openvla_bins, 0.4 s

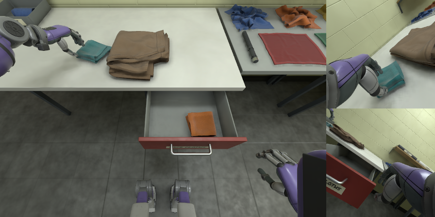R 312 176 398, 0 0 100, 0 -100 0, 32, tips 15 24 124, 21 70 125, 4 70 125, -12 70 121. L -385 -272 572, 10 21 97, -31 93 -17, 41, tips 15 -19 124, 21 -75 125, 4 -75 125, -13 -76 122. Base. Head 0 62. Camera 1252, 0 -47 -88

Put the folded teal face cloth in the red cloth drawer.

128 128 128 128 128 128 84 128 128 128 128 128 128 128 128 128 128 128 128 128 128 137 128 128 128 118 128 129 128 128 126 128 128 128 128 128 128 128 128 128 128 128 128
